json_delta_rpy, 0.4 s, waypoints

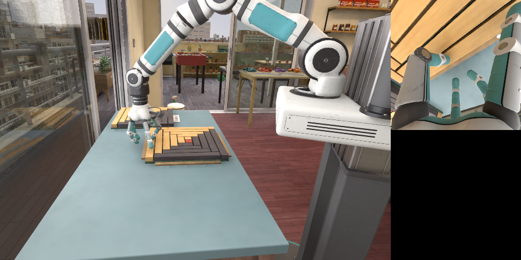R 660 16 35, -4 -2 -100, 91 41 -5, 51, tips 0 -32 143, 111 -36 131, 20 27 146, -20 27 147, -111 -36 131. Base. Camera 193 819 424, 27 -89 -36, -95 -30 3

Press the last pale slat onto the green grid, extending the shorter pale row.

{"arm": {"position": {"x": 1.3, "y": 2.5, "z": -20.0}, "rotation": {"roll": 1.4, "pitch": -2.3, "yaw": -0.2}, "grip": 0.44, "thumb": {"thumb_x": 0.0, "thumb_y": -14.4, "thumb_z": 7.4}, "index": {"index_x": 1.8, "index_y": -0.6, "index_z": -1.9}, "middle": {"middle_x": 5.0, "middle_y": 7.0, "middle_z": 0.0}, "ring": {"ring_x": -5.0, "ring_y": 7.0, "ring_z": 0.0}, "little": {"little_x": -2.3, "little_y": -0.7, "little_z": -2.3}}, "base": {"forward": 0.3, "left": 0.1, "turn_left": 0.0}}
